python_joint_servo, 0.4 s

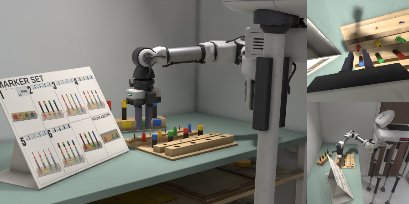R joints 48 103 -87 118 -77 87 -109, 652 91 73, -1 1 -100, -1 -100 -1, 27. Torso joints 565. Base. Camera -597 1136 429, 74 -65 -17, -66 -76 1
arm.servo_j([0.840, 1.793, -1.510, 2.066, -1.338, 1.514, -1.909])
arm.gripper.move(0.027)
torso.move(0.565)
base.move(0.000, 0.000, 0.000)

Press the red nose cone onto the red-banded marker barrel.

arm.servo_j([0.836, 1.764, -1.559, 2.078, -1.387, 1.483, -1.901])
